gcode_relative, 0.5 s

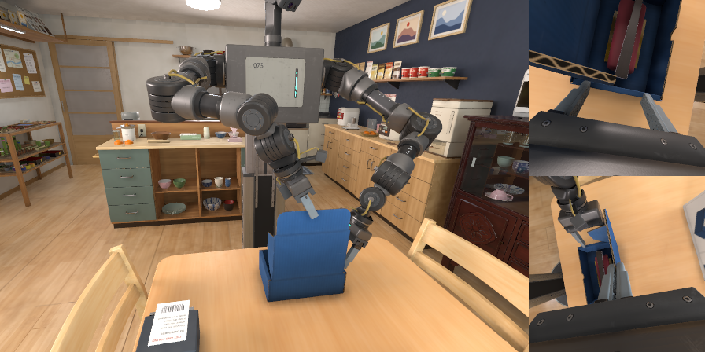R 542 30 990, -1 50 -86, 100 3 0, 2. L 458 157 795, 1 -44 -90, -100 -3 0, 84. Base. Camera 1139 -186 1290, -94 14 -31, 14 99 2

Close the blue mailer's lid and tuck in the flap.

T1 G91 G1 X-22.5 Y-0.5 Z-3.0 A0.8 B-20.1 C-0.1 S0.5
T2 G91 G1 X0.0 Y0.0 Z0.0 A0.0 B0.0 C0.0 S84.3
